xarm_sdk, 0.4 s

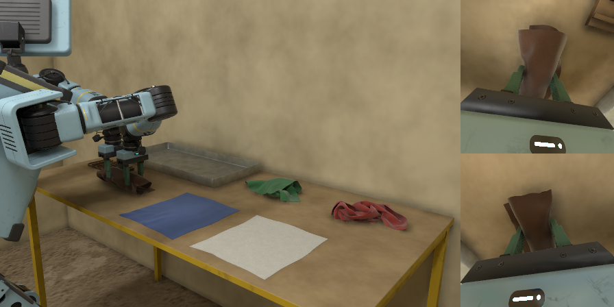R 478 -66 844, 1 0 -100, -100 0 -1, 50. L 478 53 847, 0 -1 -100, 100 1 0, 50. Base. Camera -471 -1357 1366, 73 63 -26, 65 -76 1
right.set_servo_cartesian([478.4, -65.8, 844.5, -179.6, -0.2, -89.9])
right.set_gripper_position(387)
left.set_servo_cartesian([477.9, 53.5, 847.0, 179.9, 0.4, 90.4])
left.set_gripper_position(388)
base.move(0.0, 0.0, 0.0)

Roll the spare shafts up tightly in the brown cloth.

right.set_servo_cartesian([456.7, -65.5, 831.0, -179.7, -0.1, -89.7])
right.set_gripper_position(349)
left.set_servo_cartesian([455.9, 53.8, 833.2, 180.0, 0.5, 90.3])
left.set_gripper_position(351)
